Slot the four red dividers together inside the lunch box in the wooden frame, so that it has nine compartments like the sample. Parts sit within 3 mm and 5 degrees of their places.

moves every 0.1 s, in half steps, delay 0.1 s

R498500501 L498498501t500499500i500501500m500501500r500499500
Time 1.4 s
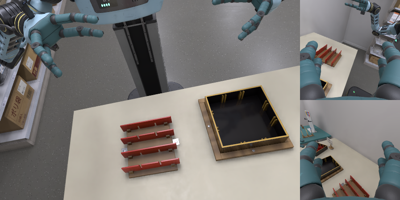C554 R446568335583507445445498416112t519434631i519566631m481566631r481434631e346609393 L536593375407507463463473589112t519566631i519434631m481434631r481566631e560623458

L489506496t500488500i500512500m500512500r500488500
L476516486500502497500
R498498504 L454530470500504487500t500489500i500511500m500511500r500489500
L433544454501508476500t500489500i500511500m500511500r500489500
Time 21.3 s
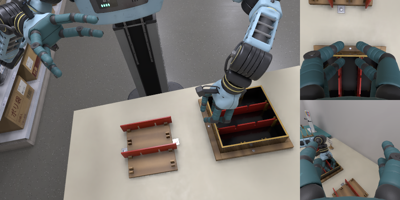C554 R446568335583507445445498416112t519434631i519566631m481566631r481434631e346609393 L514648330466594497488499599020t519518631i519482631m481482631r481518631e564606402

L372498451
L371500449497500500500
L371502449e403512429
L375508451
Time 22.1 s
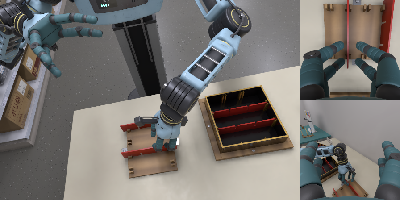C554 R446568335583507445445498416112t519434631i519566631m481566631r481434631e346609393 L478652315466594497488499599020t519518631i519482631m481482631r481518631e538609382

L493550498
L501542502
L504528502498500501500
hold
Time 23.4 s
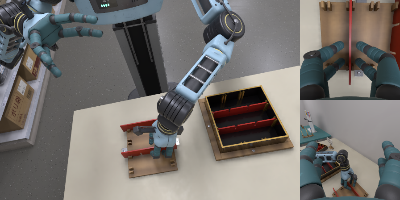C554 R446568335583507445445498416112t519434631i519566631m481566631r481434631e346609393 L476661314466594496488500599020t519518631i519482631m481482631r481518631e534611382

L501502502t500496500i500505500m500504500r500495500
L501506502
L501506502
L501506502t500496500i500505500m500504500r500495500
Lt500496500i500505500r500495500
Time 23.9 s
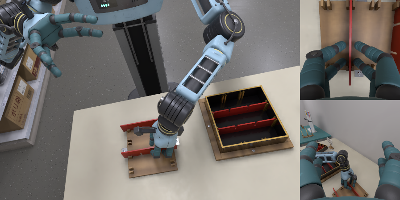C554 R446568335583507445445498416112t519434631i519566631m481566631r481434631e346609393 L476662314466594496488500599012t519515631i519486631m481486631r481514631e534612382

Lm500504500r500495500
L501498502t500496500i500505500m500504500r500495500
L501494502t500496500i500505500r500495500
L501480502t500496500i500505500m500504500r500499500
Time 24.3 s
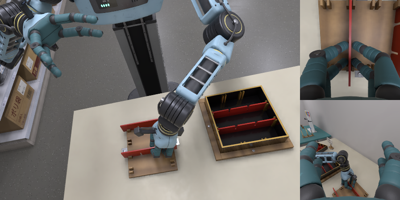C554 R446568335583507445445498416112t519434631i519566631m481566631r481434631e346609393 L476662314466594496488500599004t519511631i519490631m481489631r481509631e534612382

L501462502t500500501i500499500m500504501
L504436505500492500500t500501500i500500499m500502500r500500499
L512418508500484500500t500490495i500517491m500514493r500482491
L525422516500472500500t500479488i500532480m500528481r500468480
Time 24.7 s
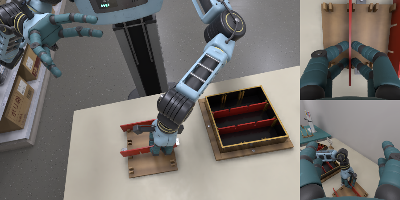C554 R446568335583507445445498416112t519434631i519566631m481566631r481434631e346609393 L477656314466594495486500599003t519510631i519491631m481492631r481510632e536609382

L540440522500462500500t500473482i500540469m500537470r500459468e546498522
L552464527501456502500t500474483i500538470r500461469
L559478530501454502500r500462470
L560488531501452502500t500475484
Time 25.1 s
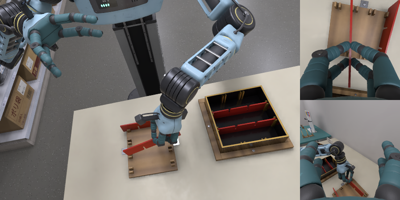C554 R446568335584507445445498416112t519434631i519566631m481566631r481434631e346609393 L483646317468594488466500594000t519507630i519494630m481493630r481507631e545609386

L560494531500452500500
L562498533502452499500
L562498533502452499500
L560500531500452500500
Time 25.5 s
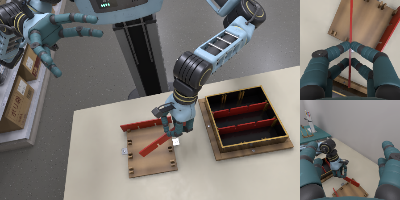C554 R446568335584507445445498416112t519434631i519566631m481566631r481434631e346609393 L492645321472594480444500583000t519507630i519494630m481493630r481507631e552610392

L560500531501452502500
L560500531501452502500
L560498531503452500500
L560498531502452499500
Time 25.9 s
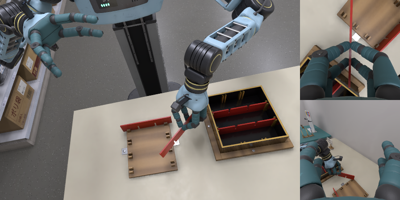C554 R446568335584507445445498416112t519434631i519566631m481566631r481434631e346609393 L502646326477594474424500565000t519507630i519494630m481493630r481507631e560610400

L560500531500454500500
L560500531500454500500
L560500531500452500500
L559498530500452500500e527490540
